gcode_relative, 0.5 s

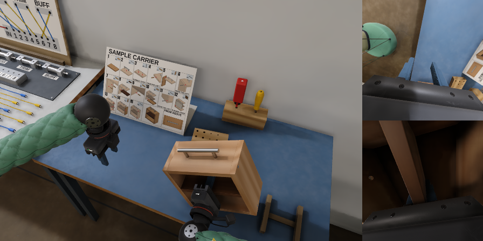R 787 -77 164, 100 2 -1, 0 -45 -89, 16. L 692 249 230, 0 0 -100, 100 0 0, 44. Base. Camera 359 -128 931, 60 24 -76, 37 -93 0

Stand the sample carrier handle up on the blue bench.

T1 G91 G1 X0.0 Y-0.4 Z-29.6 A20.4 B0.3 C0.0 S0.0
